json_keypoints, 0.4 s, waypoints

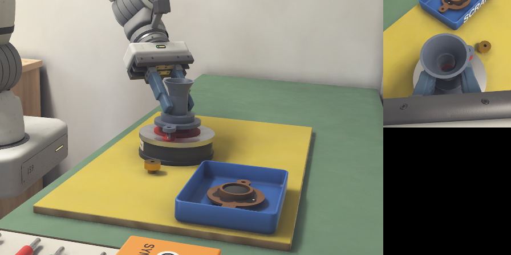R 511 -188 101, 50 -57 -65, -75 -66 0, 31. Camera 694 -1129 325, -16 95 -27, 98 18 4
{"arm": {"points": [452.0, -119.0, 179.2, 530.4, -170.9, 100.6, 492.3, -204.1, 100.7]}}

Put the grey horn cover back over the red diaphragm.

{"arm": {"points": [451.2, -119.1, 173.1, 518.6, -180.8, 94.6, 502.7, -194.7, 94.7]}}
